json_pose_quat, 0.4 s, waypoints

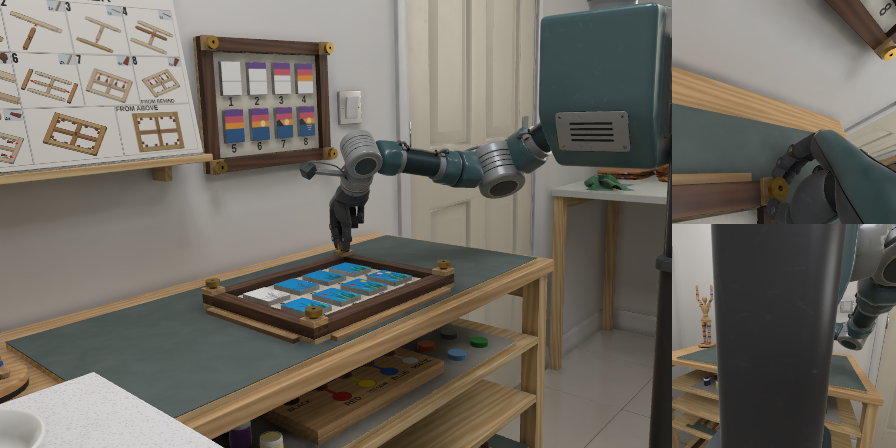R 567 73 65, 0 -1 -100, 85 -52 0, 21, tips 15 26 124, 24 61 126, 7 62 125, -10 40 66, -21 39 60. Base. Camera -330 1006 357, 69 -70 -19, -72 -70 -4
{"arm": {"position": [0.567, 0.073, 0.065], "rotation": [0.003, 0.872, 0.490, -0.003], "gripper": 0.021, "thumb": [0.015, 0.026, 0.124], "index": [0.024, 0.061, 0.126], "middle": [0.007, 0.062, 0.125], "ring": [-0.010, 0.040, 0.066], "little": [-0.021, 0.039, 0.060]}, "base": [0.000, 0.000, 0.000]}

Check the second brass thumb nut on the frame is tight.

{"arm": {"position": [0.565, 0.074, 0.064], "rotation": [0.002, 0.900, 0.436, -0.002], "gripper": 0.002, "thumb": [0.018, 0.057, 0.113], "index": [0.022, 0.048, 0.120], "middle": [0.006, 0.051, 0.120], "ring": [-0.010, 0.040, 0.062], "little": [-0.021, 0.039, 0.056]}}
